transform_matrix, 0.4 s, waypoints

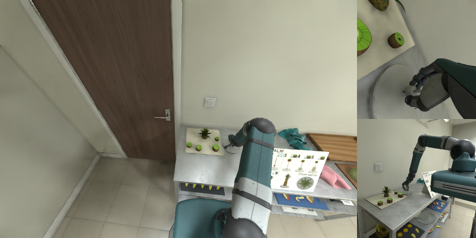R 652 -218 46, 4 -36 -93, 100 10 1, 21, tips 16 26 124, 24 62 125, 7 63 125. Base. Camera 22 181 919, 71 8 -70, 11 -99 0
matrix: -0.089 0.995 0.041 0.652 0.929 0.098 -0.358 -0.218 -0.360 0.006 -0.933 0.046; gripper: 0.021; thumb: 0.016 0.026 0.124; index: 0.024 0.062 0.125; middle: 0.007 0.063 0.125
base: 0.000 0.000 0.000

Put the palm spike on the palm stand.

matrix: -0.090 0.995 0.041 0.653 0.928 0.099 -0.359 -0.218 -0.361 0.006 -0.933 0.036; gripper: 0.006; thumb: 0.016 0.037 0.121; index: 0.023 0.057 0.123; middle: 0.006 0.057 0.123
